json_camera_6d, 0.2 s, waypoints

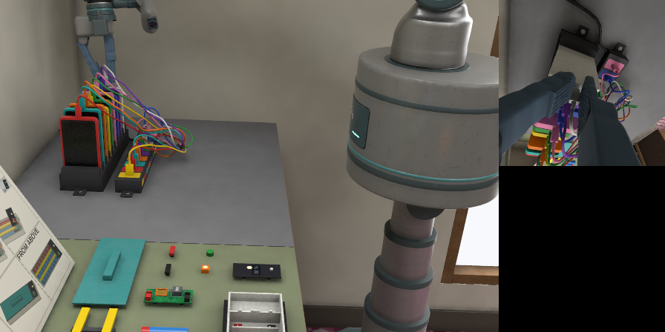R -341 -213 1362, 7 98 20, 99 -9 9, 10. Base. Camera 539, 4 -91 -40
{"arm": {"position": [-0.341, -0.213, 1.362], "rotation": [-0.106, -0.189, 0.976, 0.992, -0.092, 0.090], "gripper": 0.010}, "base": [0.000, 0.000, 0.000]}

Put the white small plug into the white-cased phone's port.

{"arm": {"position": [-0.340, -0.209, 1.363], "rotation": [-0.106, -0.190, 0.976, 0.992, -0.094, 0.089], "gripper": 0.000}, "base": [0.000, 0.000, 0.000]}
